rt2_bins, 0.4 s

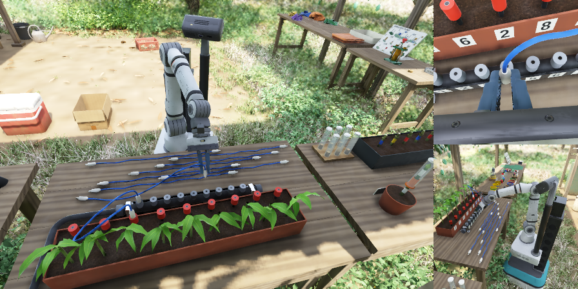R 545 192 129, 65 15 -74, 19 -98 -4, 12. Base. Camera 1111 208 726, -77 3 -64, -2 100 6

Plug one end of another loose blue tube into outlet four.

0 149 132 114 122 117 137 254 128 128 128
